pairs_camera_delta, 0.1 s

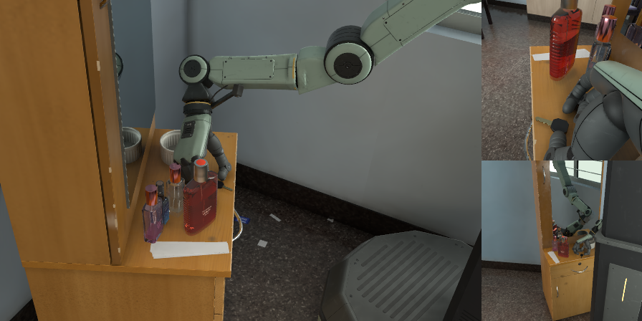R -53 59 1293, 39 85 35, -49 51 -71, 18, tips 23 30 129, 23 82 130, 8 53 89, -13 49 79. Camera 967, 5 -79 -61

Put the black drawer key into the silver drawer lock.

position x=+0 y=+0 z=+0 rotation rx=+0.0 ry=+0.0 rz=+0.1 grip=-1 thumb thumb_x=-1 thumb_y=+2 thumb_z=+0 index index_x=+0 index_y=-2 index_z=+0 middle middle_x=+0 middle_y=+0 middle_z=+0 ring ring_x=+0 ring_y=+0 ring_z=+0
